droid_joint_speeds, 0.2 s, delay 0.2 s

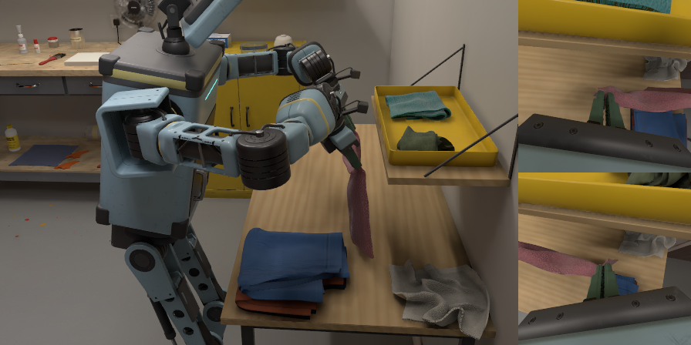R joints 106 38 -89 115 70 -74 57, 490 -98 1107, 46 20 -86, 40 -92 0, 3. L joints 94 40 -75 118 63 -89 64, 488 140 1106, 49 -9 -87, -18 -98 0, 6. Torso joints 504. Base. Camera 404 -1375 1717, -11 89 -45, 99 11 -4

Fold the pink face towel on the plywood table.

[0.14, -0.04, 0.13, -0.09, 0.27, -0.18, -0.09, 1.00, 0.14, -0.05, 0.11, -0.08, 0.21, -0.16, -0.05, 0.93, 0.000, 0.000, 0.000, 0.00]
